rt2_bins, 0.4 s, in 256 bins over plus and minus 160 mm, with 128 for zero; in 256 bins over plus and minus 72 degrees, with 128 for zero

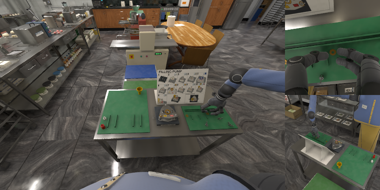R 573 -553 26, 0 0 -100, -18 -98 0, 21, tips 0 -23 159, 15 21 160, -15 21 160. Base. Camera 134 -12 724, 68 -2 -73, -3 -100 -1

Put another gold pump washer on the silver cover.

0 129 128 116 128 128 128 219 128 128 128 128 128 128 128 128 128 128 128 128
